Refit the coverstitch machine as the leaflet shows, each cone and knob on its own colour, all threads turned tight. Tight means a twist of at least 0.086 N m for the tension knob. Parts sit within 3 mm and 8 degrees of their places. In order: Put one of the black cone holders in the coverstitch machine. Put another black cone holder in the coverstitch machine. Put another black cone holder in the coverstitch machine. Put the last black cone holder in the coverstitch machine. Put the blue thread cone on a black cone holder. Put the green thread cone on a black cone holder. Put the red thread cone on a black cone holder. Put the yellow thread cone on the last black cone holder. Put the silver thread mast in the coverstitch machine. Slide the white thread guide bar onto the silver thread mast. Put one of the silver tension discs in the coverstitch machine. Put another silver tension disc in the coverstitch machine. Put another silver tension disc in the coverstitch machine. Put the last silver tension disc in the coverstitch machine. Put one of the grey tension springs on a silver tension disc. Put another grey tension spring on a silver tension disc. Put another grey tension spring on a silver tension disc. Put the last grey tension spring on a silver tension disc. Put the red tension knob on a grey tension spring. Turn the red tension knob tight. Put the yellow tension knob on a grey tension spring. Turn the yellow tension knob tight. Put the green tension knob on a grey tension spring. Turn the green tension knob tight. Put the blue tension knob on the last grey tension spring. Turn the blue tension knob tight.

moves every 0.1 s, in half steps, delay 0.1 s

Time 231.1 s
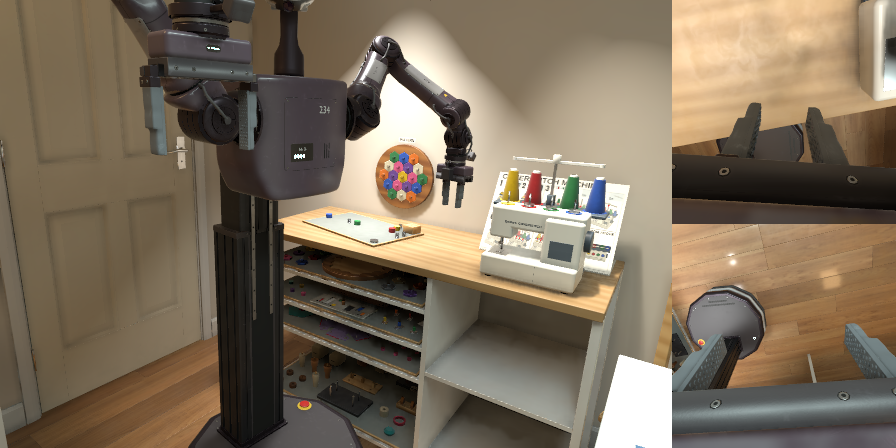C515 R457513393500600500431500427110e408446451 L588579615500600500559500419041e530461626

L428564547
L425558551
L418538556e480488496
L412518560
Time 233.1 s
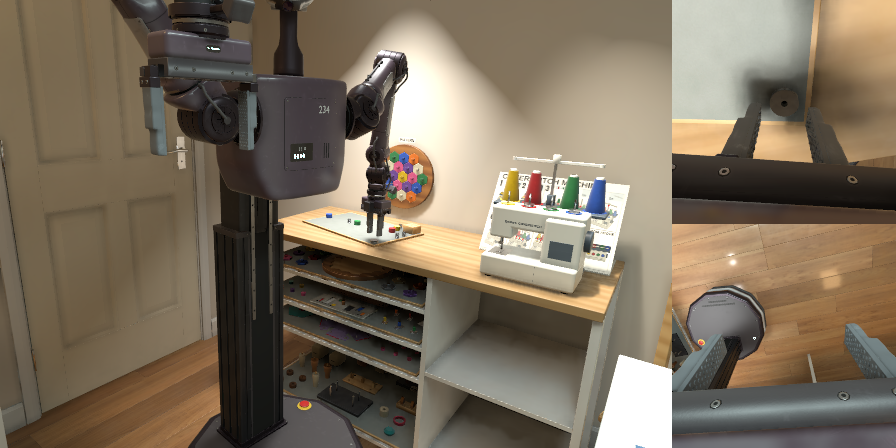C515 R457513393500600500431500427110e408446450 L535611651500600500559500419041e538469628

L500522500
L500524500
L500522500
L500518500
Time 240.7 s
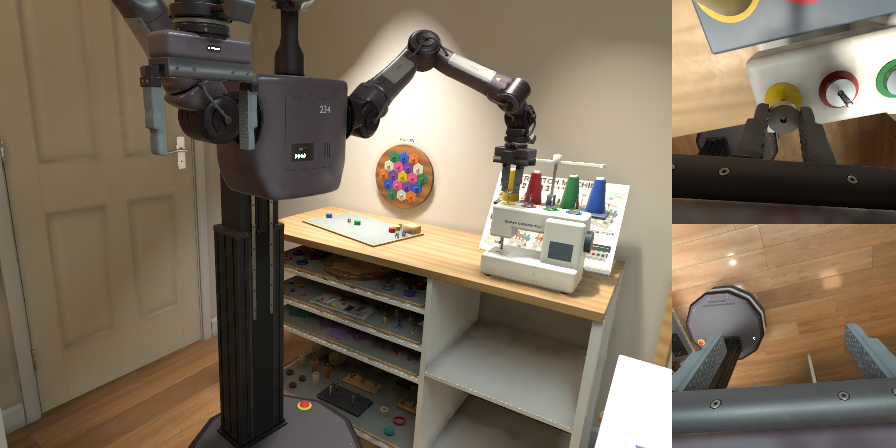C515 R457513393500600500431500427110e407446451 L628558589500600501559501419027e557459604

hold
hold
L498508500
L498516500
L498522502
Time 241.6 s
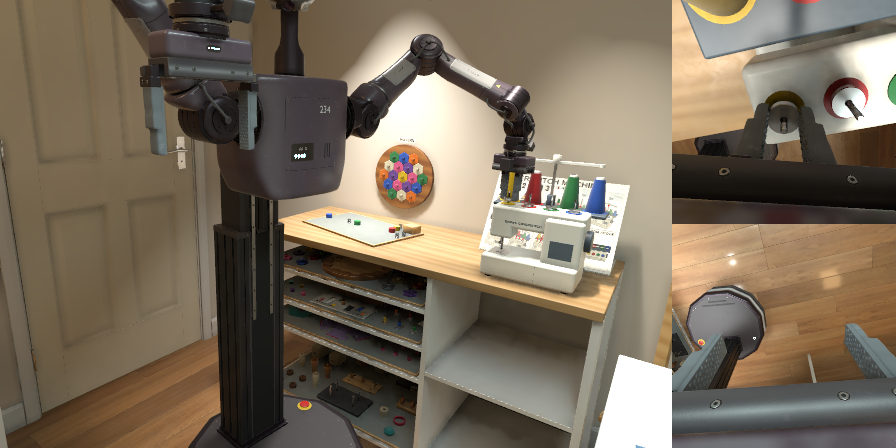C515 R457513393500600500431500427110e407446451 L628565589500600501559501419027e560462605

L496506500
L498504502
L498500502
hold
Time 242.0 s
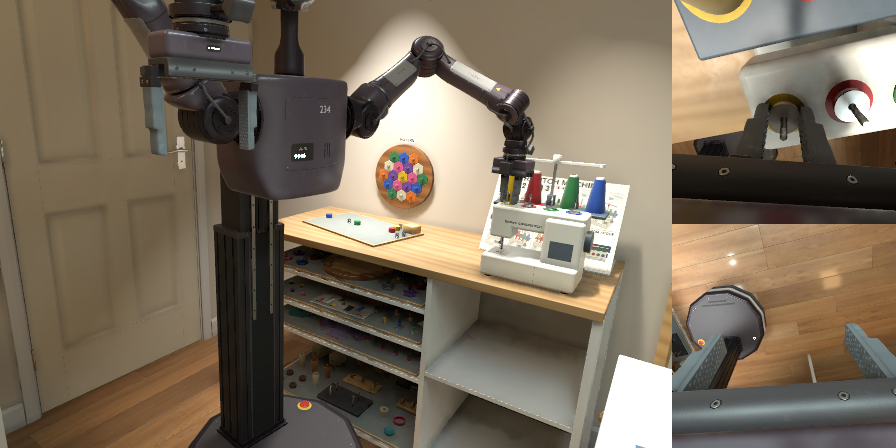C515 R457513393500600500431500427110e407446451 L628566589500600500559500419027e560463606

hold
L498498500500500500514
hold
hold
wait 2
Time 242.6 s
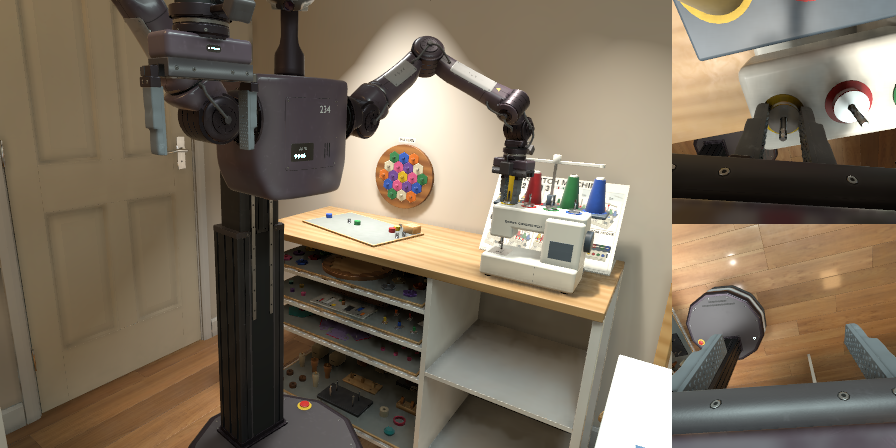C515 R457513393500600500431500427110e407446451 L628566589500600500559500419028e560463606

hold
hold
hold
L498488502
L498470502
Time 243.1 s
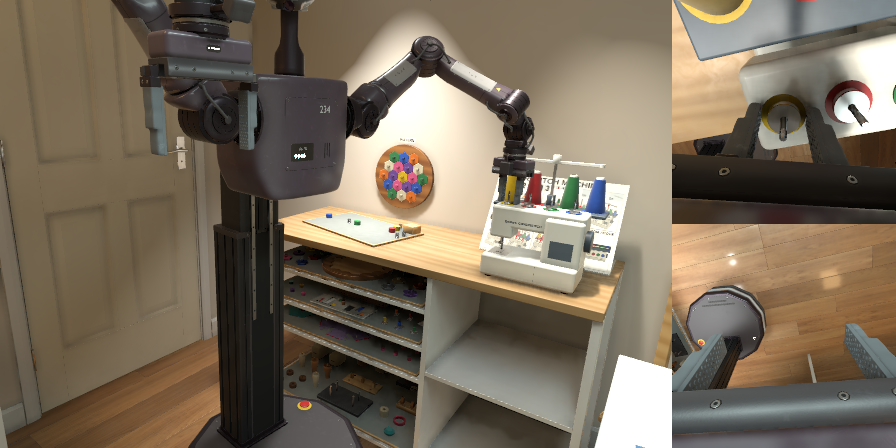C515 R457513393500600500431500427110e407446451 L628566589500600500559501419041e560462605

L496448501
L494428501
L489434509
L479456524
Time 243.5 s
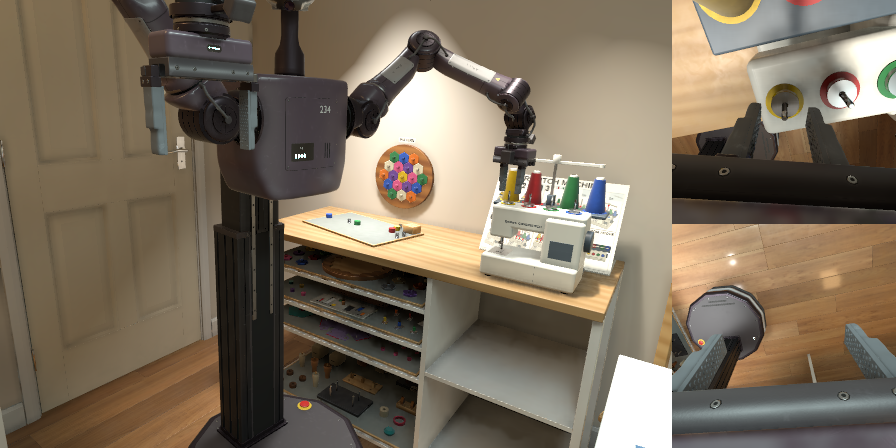C515 R457513393500600500431500427110e407446451 L628554589500600500559500419041e555456604

L464484544
L452506564
L442522575e453496536
L438528579e452504544
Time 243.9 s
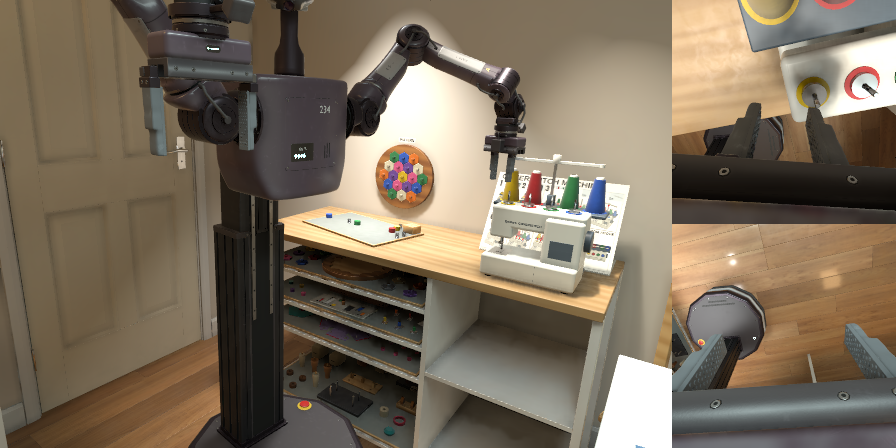C515 R457513393500600500431500427110e407446451 L618553602500600500559500419041e545454611

L438532579e454514549
L438536577500500500500
L438540577
L440542575
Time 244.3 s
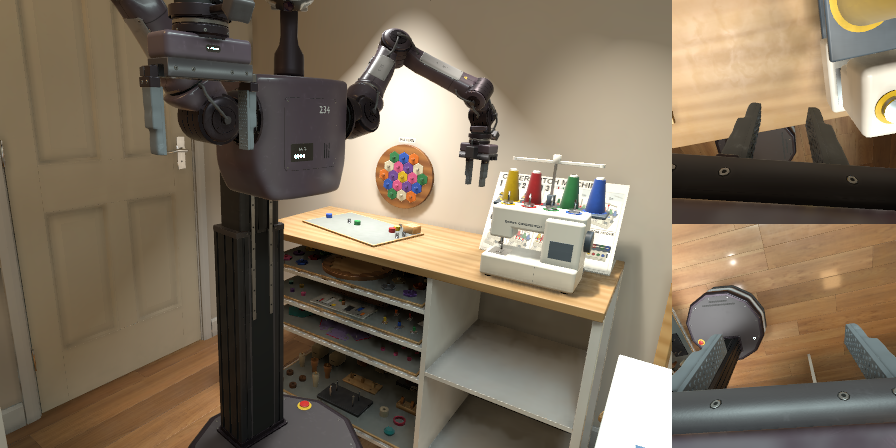C515 R457513393500600500431500427110e408446451 L604561620500600500559500419041e535457620

L442546575
L442550573
L443554571
L445556570
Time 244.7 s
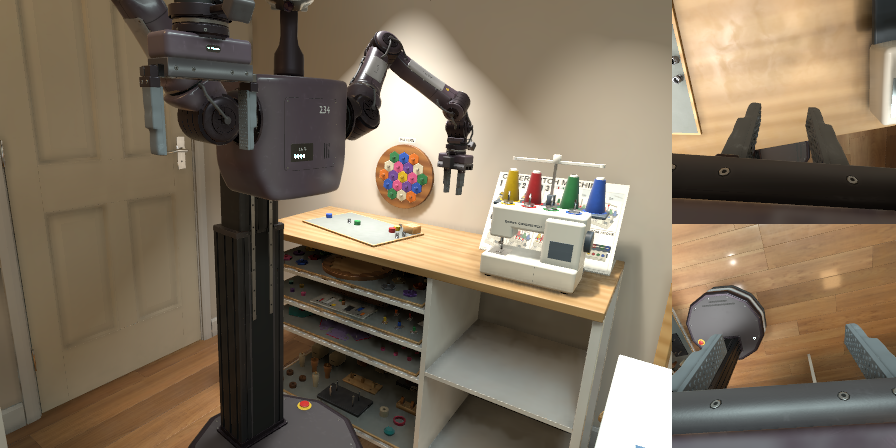C515 R457513393500600500431500427110e408446451 L593571634500600500559500419041e529459625

L447558568
L447562566
L448564564e510522513
L449564566e512526516
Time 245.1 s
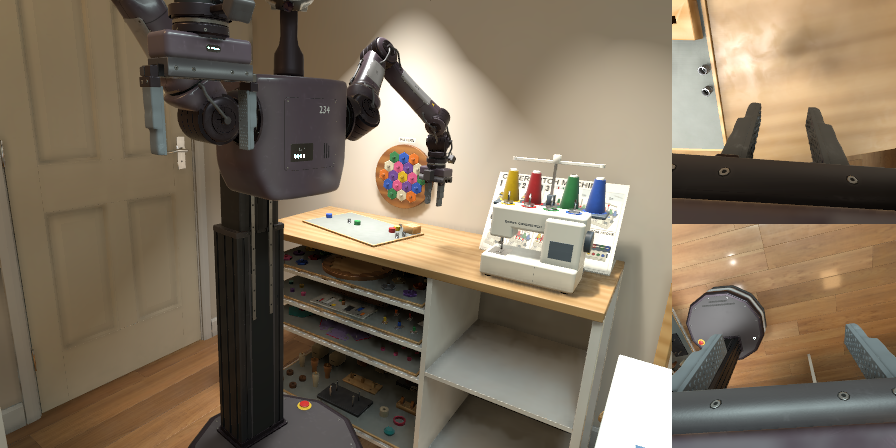C515 R457513393500600500431500427110e408446450 L580587651500600500559500419041e529464628

L450564564
L450566562
L455562557
L462554548
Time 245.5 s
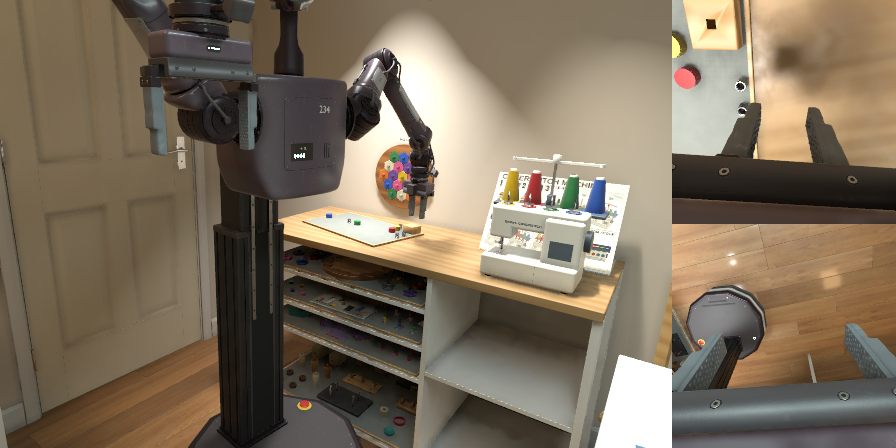C515 R457513393500600500431500427110e408446450 L570602665500600500559500419041e531472633

L469540536
L479526526
L488514515
L493504505
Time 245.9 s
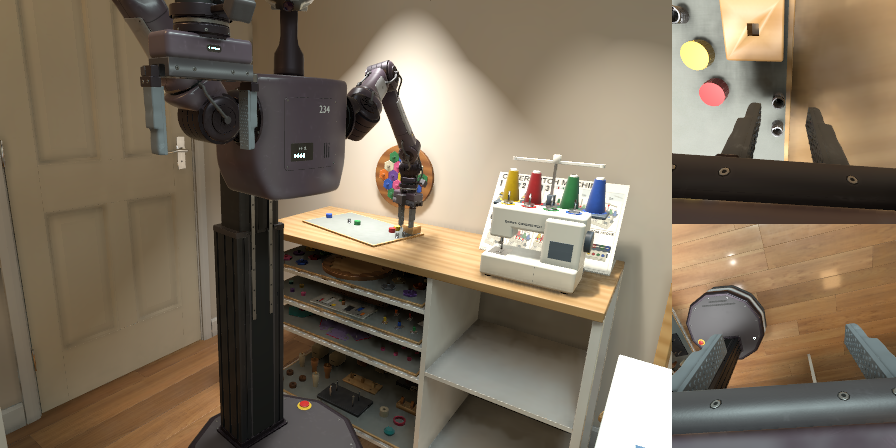C515 R457513393500600500431500427110e408446450 L565609671500600500559500419041e533478635

hold
hold
L496512500500500500496
L496528500
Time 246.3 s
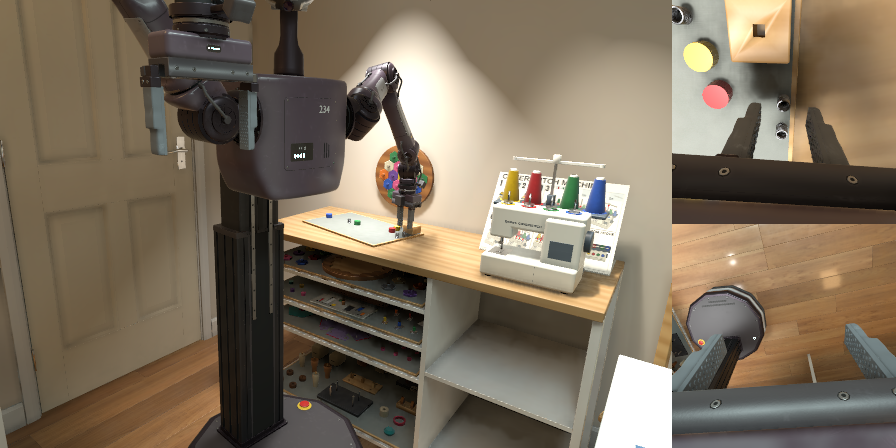C515 R457513393500600500431500427110e408446450 L565610671500600500559500419041e533479636

L498532500
L496526501
L498518500500500500496
L498512500
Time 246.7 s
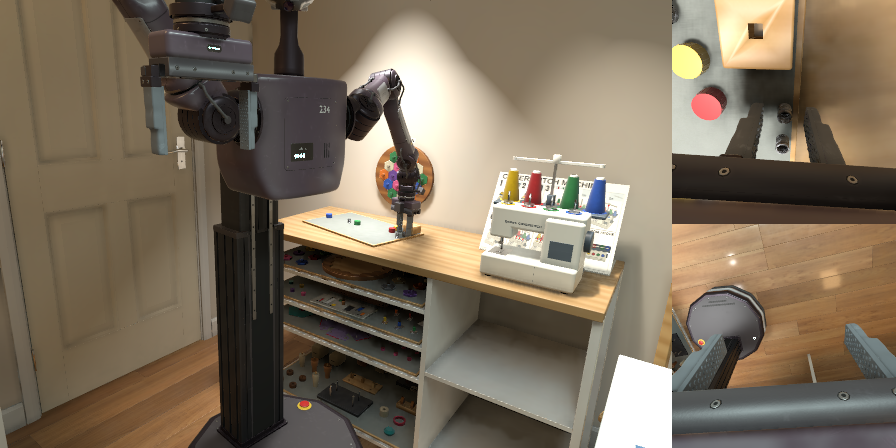C515 R457513393500600500431500427110e408446450 L565616671500600500559500419034e535483636

L498506500500500500496
hold
L496498501500500500495
hold
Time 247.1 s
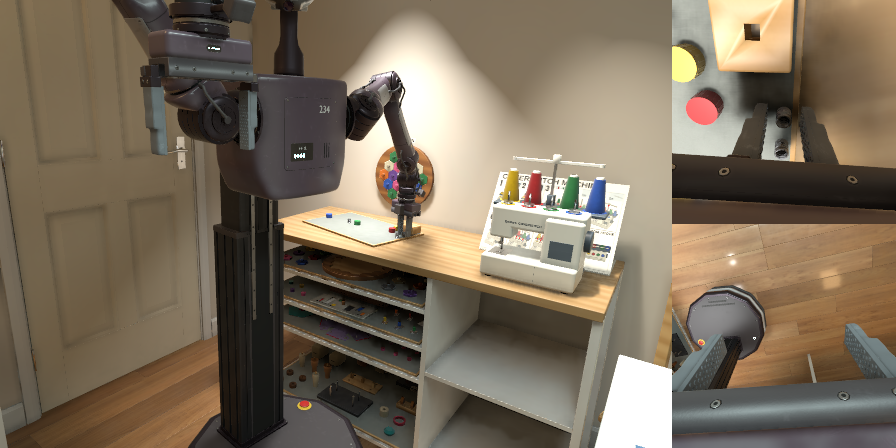C515 R457513393500600500431500427110e408446450 L565617671500600500559500419025e536484637

hold
L498498500
L498498500500500500497
hold
L498500500500500498497
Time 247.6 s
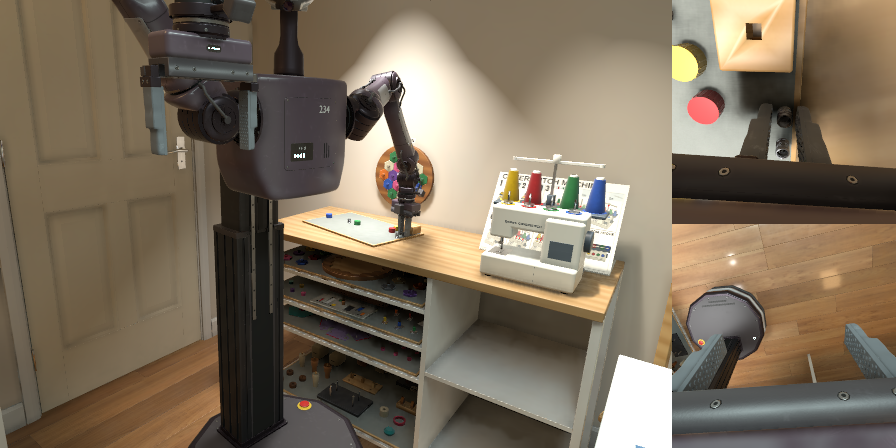C515 R457513393500600500431500427110e408446450 L565617671499600500559500419022e536484637

hold
L498498500500500500497
hold
L498498500500500500497
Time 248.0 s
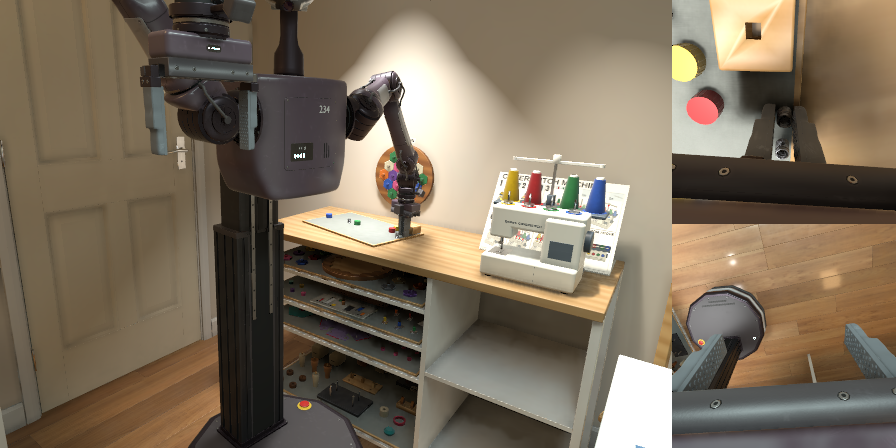C515 R457513393500600500431500427110e408446450 L565617671500600500559500419016e536484637

hold
L498498502500500500497
hold
hold
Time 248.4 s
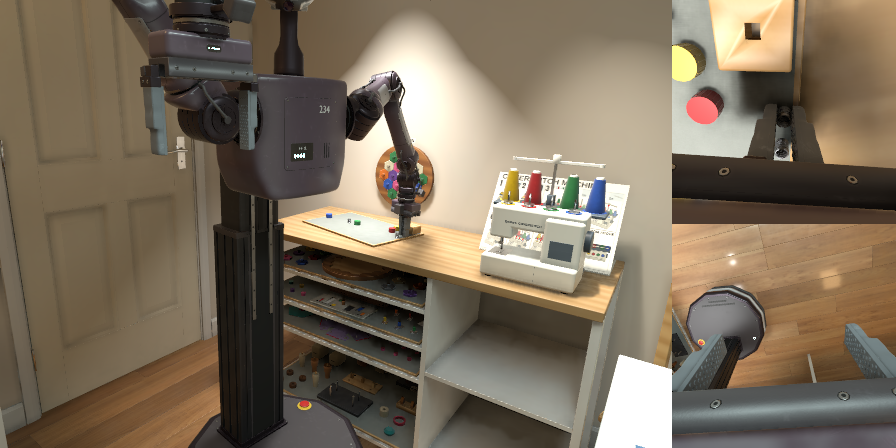C515 R457513393500600500431500427110e408446450 L565617671500600500559500419013e536484637

hold
L498488498
L498470498
L500446496
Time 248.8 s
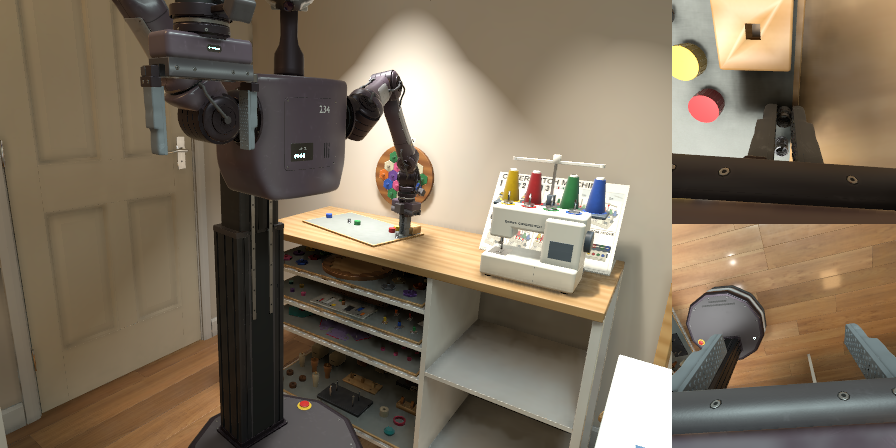C515 R457513393500600500431500427110e408446450 L565612671500600500559500419013e535482636

L508422487e471444486
L519410474
L533412462
L545422449
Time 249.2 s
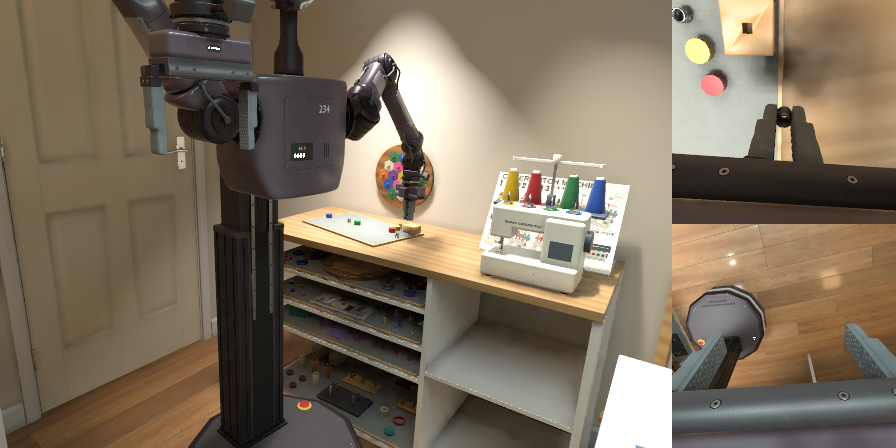C515 R457513393500600500431500427110e408446450 L570596665500600500559500419013e530468632

L554434440
L557444435
L559448433
L559450433
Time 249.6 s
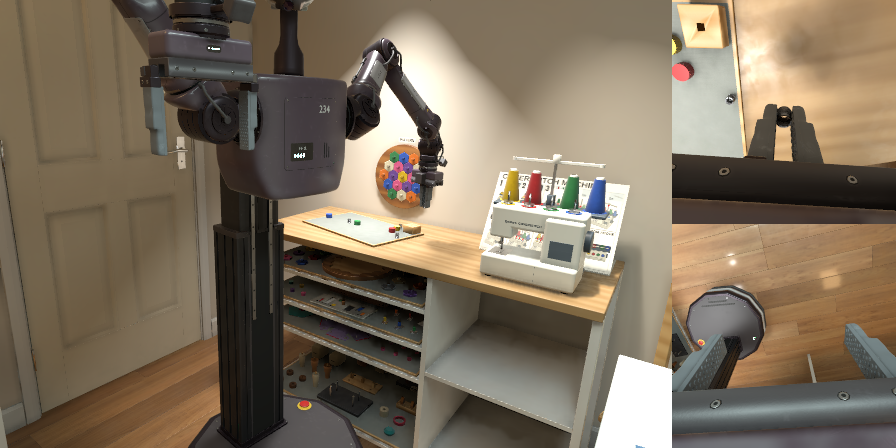C515 R457513393500600500431500427110e408446450 L583582651500600500559500419013e530461626

L559452433
L561452431
L561454429
L561456429
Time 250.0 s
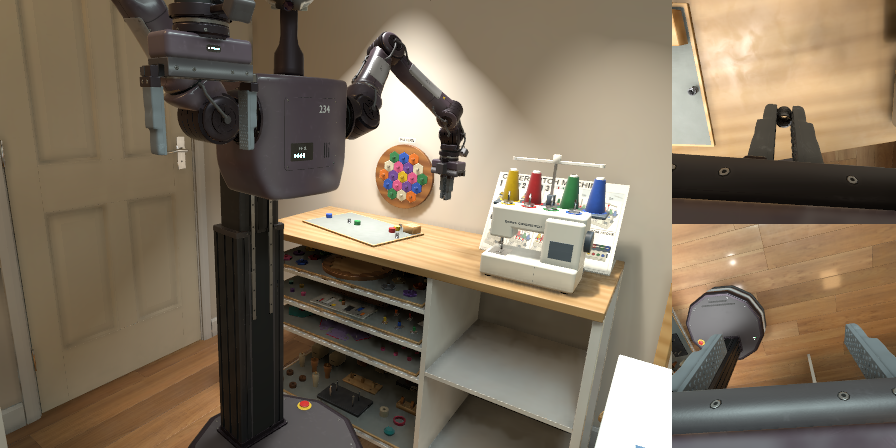C515 R457513393500600500431500427110e408446450 L597572636500600500559501419013e534458622

L563458429
L563460429
L563462429
L563464429
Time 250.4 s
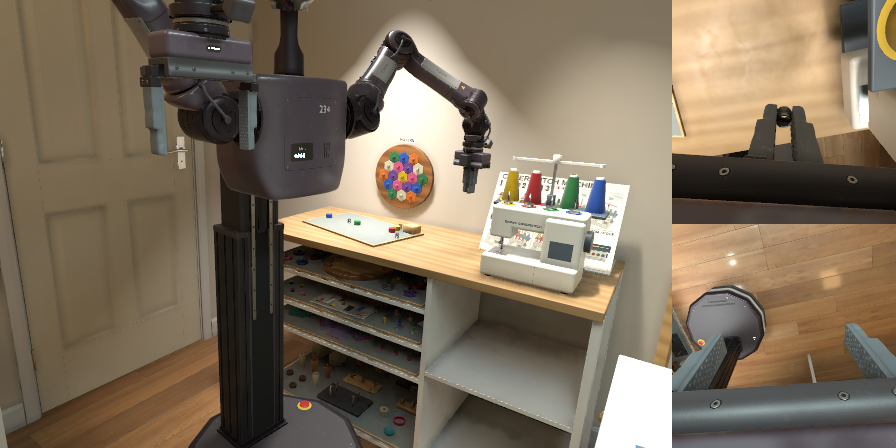C515 R457513393500600500431500427110e408446450 L611563620499600500559501419013e542458617

L564466427
L564470425
L566472426
L566474426
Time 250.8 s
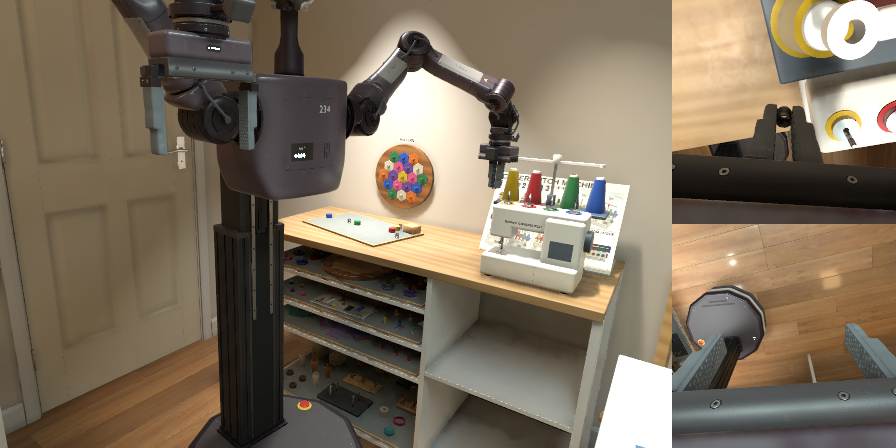C515 R457513393500600500431500427110e407446451 L626556603499600500559501419013e554459609

L566474426
L566476426
L566480424
L566482424
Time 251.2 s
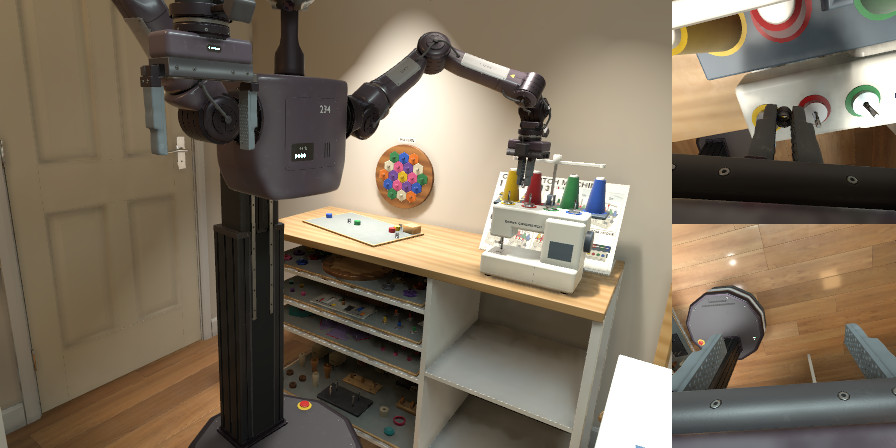C515 R457513393500600500431500427110e407446451 L642552586499600500559501419013e566462594

L566484424
L566486426
L563488429
L552496438
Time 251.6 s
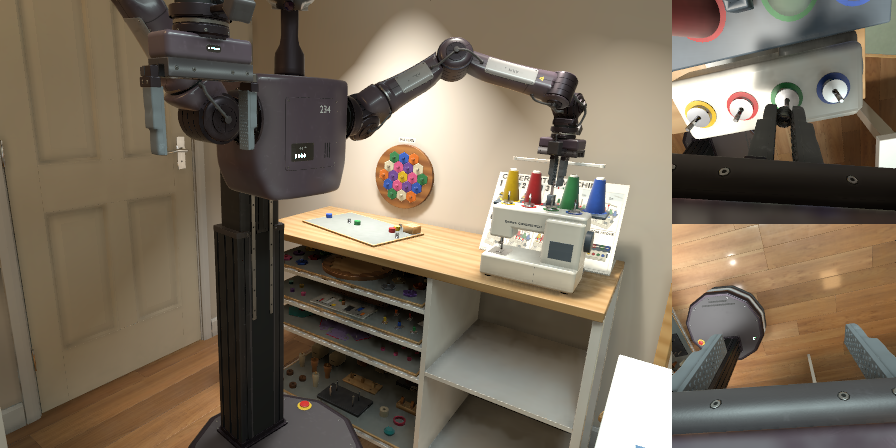C515 R457513393500600500431500427110e407446451 L659549567499600500559501419013e576469574

L540508453
L526518471
L509522489
L500518498
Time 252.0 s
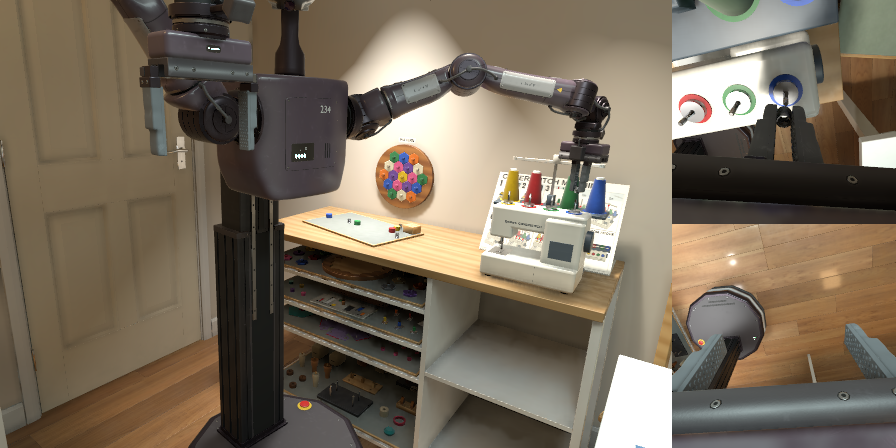C515 R457513393500600500431500427110e407446451 L664553562499600500559501419013e580478566

hold
hold
hold
hold
L496500501
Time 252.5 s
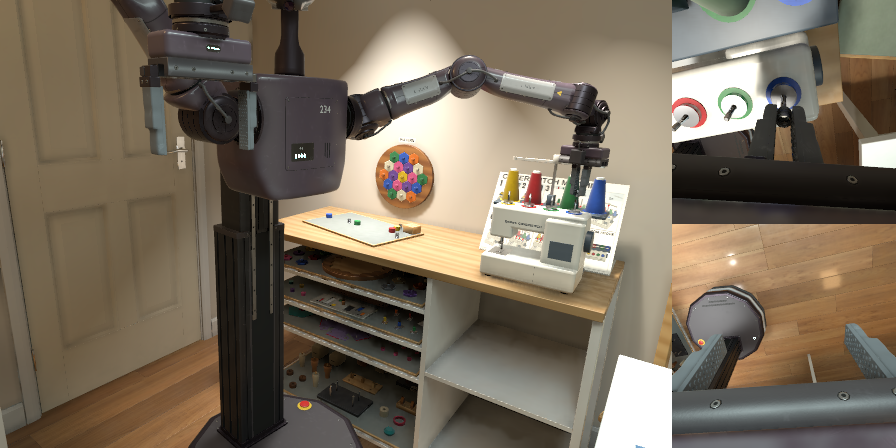C515 R457513393500600500431500427110e407446451 L664554562499600500559500419013e580478566

L496504501
L496506501
L496506501
L496508500
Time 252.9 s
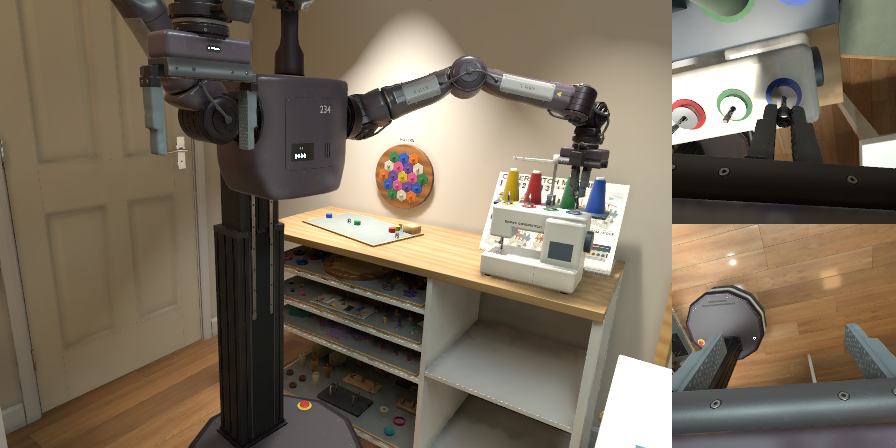C515 R457513393500600500431500427110e407446451 L664555562500600500559500419013e580478566

L496510500
L496506501
hold
hold
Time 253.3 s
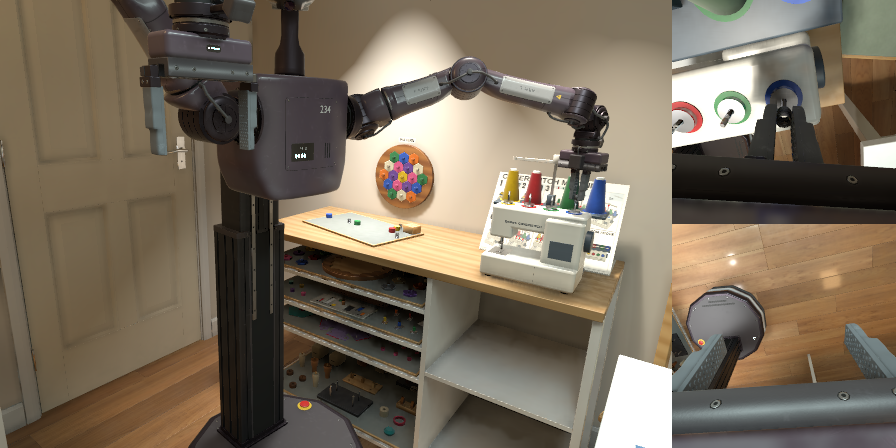C515 R457513393500600500431500427110e407446451 L664557562499600500559500419013e581479567

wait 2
L498508502
L498518502
L496522500
L496520500
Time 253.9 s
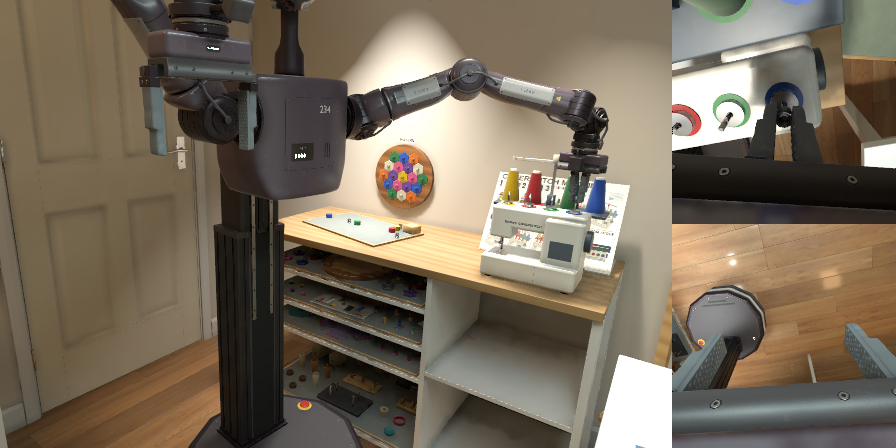C515 R457513393500600500431500427110e407446451 L664560562499600500559500419013e581480567

L496514501
L496508501
hold
hold
